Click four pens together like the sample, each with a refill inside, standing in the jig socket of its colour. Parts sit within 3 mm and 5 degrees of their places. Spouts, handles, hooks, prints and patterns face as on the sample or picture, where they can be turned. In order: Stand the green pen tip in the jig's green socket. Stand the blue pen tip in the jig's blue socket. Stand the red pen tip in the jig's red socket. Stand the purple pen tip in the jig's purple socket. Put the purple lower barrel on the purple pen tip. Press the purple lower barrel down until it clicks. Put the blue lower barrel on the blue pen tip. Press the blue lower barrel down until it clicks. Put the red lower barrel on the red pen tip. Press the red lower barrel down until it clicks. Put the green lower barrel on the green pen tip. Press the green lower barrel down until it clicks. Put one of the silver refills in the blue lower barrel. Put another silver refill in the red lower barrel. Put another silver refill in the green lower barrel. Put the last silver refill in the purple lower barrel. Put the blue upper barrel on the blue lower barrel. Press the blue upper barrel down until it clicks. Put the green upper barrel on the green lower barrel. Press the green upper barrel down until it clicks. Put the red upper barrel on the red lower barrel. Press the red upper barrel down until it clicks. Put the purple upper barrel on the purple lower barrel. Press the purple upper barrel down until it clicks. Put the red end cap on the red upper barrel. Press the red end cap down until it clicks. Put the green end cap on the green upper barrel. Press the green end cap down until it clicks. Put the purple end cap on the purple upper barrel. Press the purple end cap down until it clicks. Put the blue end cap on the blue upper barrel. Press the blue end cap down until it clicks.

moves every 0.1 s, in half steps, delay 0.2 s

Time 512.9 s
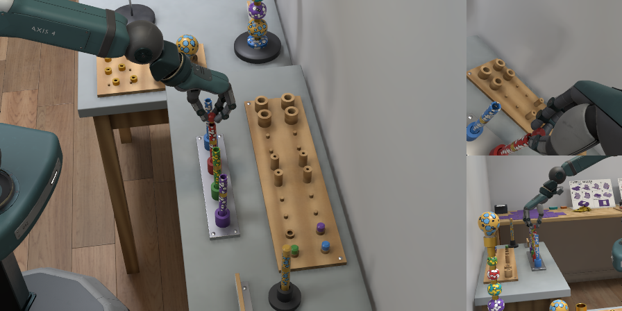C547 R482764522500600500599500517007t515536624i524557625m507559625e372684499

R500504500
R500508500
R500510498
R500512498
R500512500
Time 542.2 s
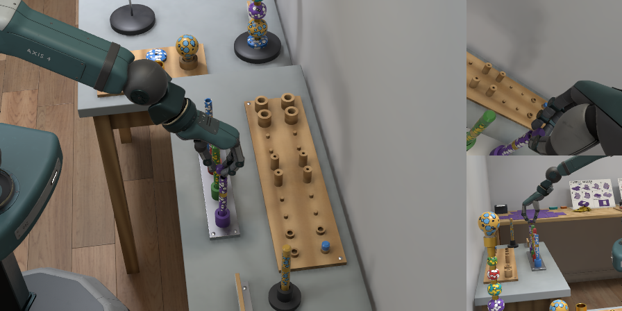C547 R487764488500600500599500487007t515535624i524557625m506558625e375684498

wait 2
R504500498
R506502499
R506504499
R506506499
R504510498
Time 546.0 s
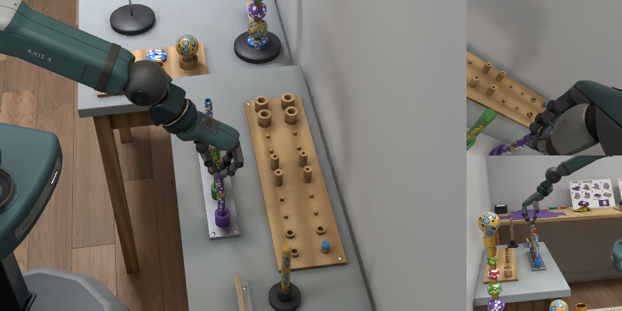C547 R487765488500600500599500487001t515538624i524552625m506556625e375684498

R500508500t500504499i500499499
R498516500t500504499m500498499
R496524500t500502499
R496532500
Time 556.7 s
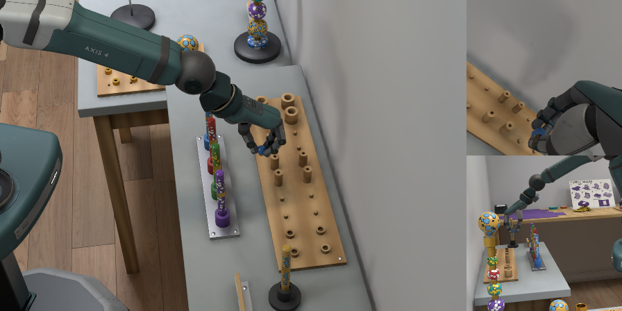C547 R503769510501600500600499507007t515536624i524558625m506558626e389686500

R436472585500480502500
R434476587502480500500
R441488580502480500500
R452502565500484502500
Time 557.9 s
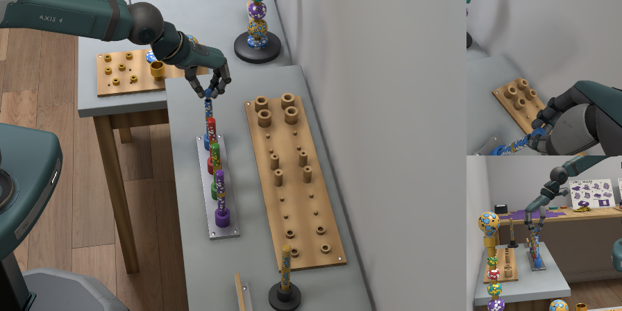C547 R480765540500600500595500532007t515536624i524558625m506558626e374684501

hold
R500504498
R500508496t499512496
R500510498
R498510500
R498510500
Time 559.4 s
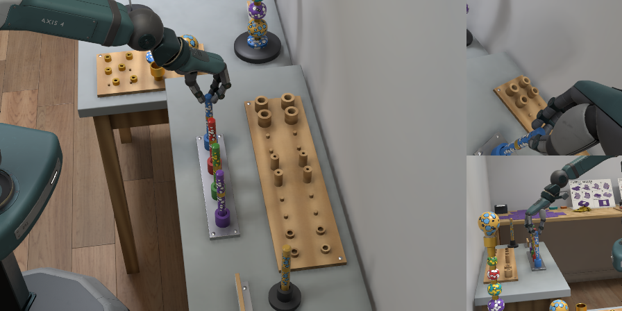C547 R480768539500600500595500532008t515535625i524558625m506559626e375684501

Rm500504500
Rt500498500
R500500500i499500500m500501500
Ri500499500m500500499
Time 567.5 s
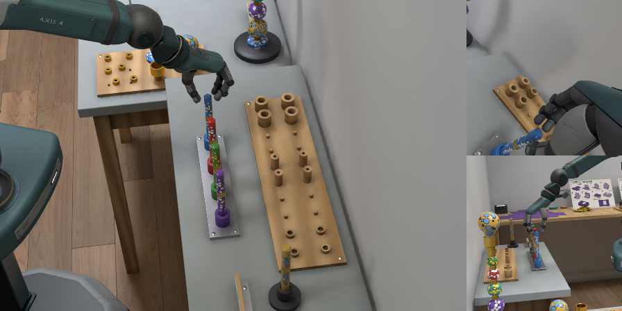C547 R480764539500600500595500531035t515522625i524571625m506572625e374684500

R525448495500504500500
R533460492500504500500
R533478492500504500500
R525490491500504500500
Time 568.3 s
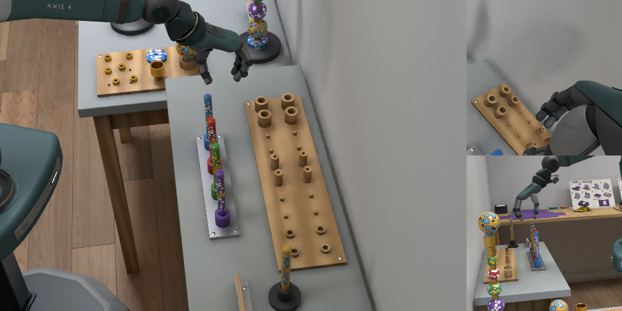C547 R488752537500600500596500527040t515519625i524574625m506574625e378684501

hold
hold
hold
hold
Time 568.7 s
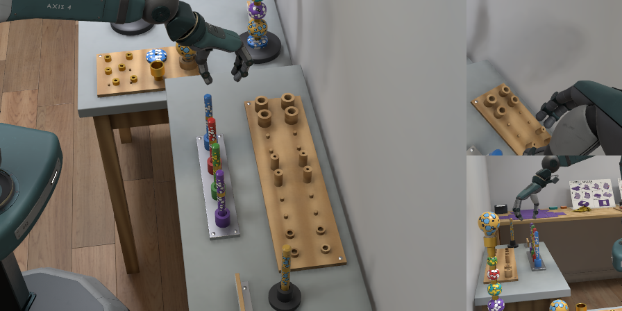C547 R488752537500600500596500527040t515519625i524574625m506574625e378684501

hold
hold
hold
hold
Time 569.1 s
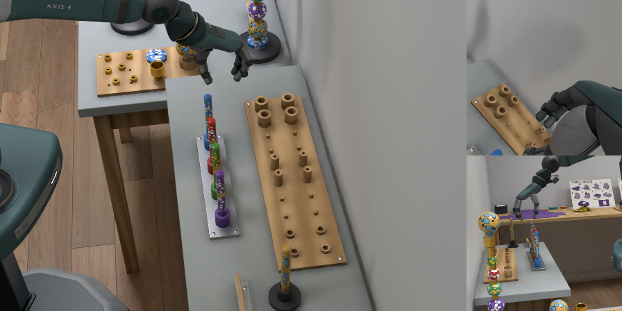C547 R488752537500600500596500527040t515519625i524574625m506574625e378684501

done
